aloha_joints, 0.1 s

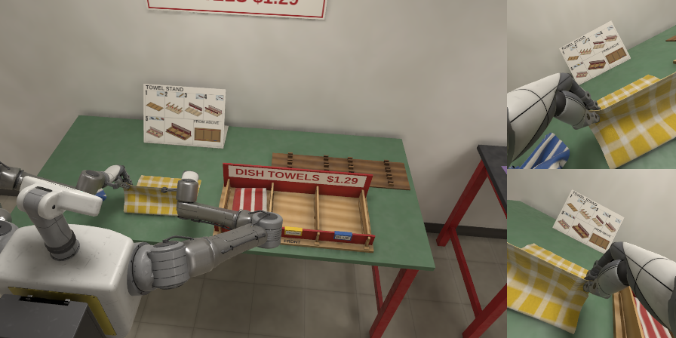R joints 48 50 -71 116 9 -63 94, 656 -118 131, 23 21 -95, 97 0 24, 0, tips 17 41 135, 23 53 135, 7 53 136, -11 52 132. L joints 69 58 -100 116 5 -54 118, 655 135 130, 24 -21 -95, -97 0 -24, 0, tips 17 -41 135, 27 -54 136, 6 -53 136, -11 -51 132. Torso joints 767. Base. Camera -453 -502 1363, 71 6 -70, 10 -99 1
[1.203, 1.005, -1.741, 2.021, 0.088, -0.950, 2.058, 0.00, 0.017, -0.041, 0.135, 0.027, -0.054, 0.136, 0.006, -0.053, 0.136, -0.011, -0.051, 0.132, 0.842, 0.877, -1.247, 2.021, 0.161, -1.105, 1.638, 0.00, 0.017, 0.041, 0.135, 0.023, 0.053, 0.135, 0.007, 0.053, 0.136, -0.011, 0.052, 0.132, 0.767, 0.000, 0.000, 0.000]

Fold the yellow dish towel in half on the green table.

[1.305, 0.962, -1.774, 1.900, 0.367, -0.818, 1.945, 0.00, 0.019, -0.066, 0.125, 0.022, -0.040, 0.130, 0.006, -0.045, 0.132, -0.011, -0.051, 0.132, 0.944, 0.850, -1.246, 1.895, 0.434, -1.056, 1.539, 0.00, 0.020, 0.064, 0.125, 0.021, 0.040, 0.129, 0.006, 0.044, 0.131, -0.011, 0.052, 0.132, 0.766, 0.000, 0.000, 0.000]
